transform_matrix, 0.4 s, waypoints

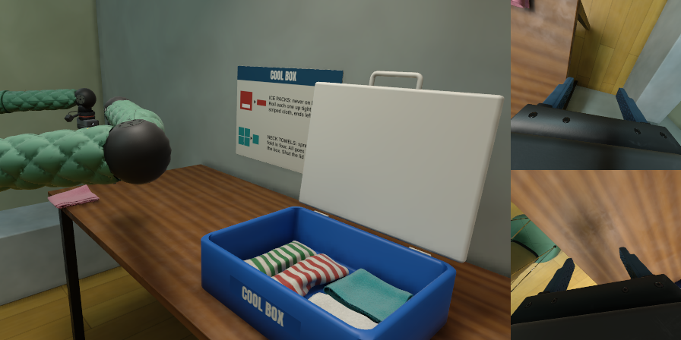R 558 -288 166, 8 -2 -100, 85 -52 8, 83. L 731 300 146, 0 1 -100, 7 100 1, 79. Camera -76 -1317 525, 74 61 -27, 64 -77 3
right matrix: 0.521 0.850 0.077 0.558 0.853 -0.521 -0.025 -0.288 0.019 0.079 -0.997 0.166; gripper: 0.083
left matrix: -0.997 0.074 0.002 0.731 0.074 0.997 0.005 0.300 -0.002 0.005 -1.000 0.146; gripper: 0.079

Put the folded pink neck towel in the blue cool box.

right matrix: 0.310 0.931 0.192 0.544 0.950 -0.309 -0.036 -0.133 0.025 0.193 -0.981 0.151
left matrix: -0.997 0.074 0.003 0.731 0.074 0.997 0.005 0.301 -0.002 0.005 -1.000 0.146
